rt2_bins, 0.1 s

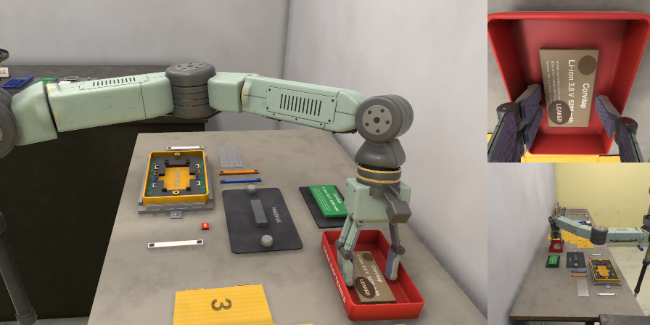R 848 -214 26, -2 -26 -97, 100 -8 0, 64. Base. Camera 566 -630 459, 14 87 -47, 99 -14 3

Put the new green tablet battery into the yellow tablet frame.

0 128 128 134 128 128 128 119 128 128 128
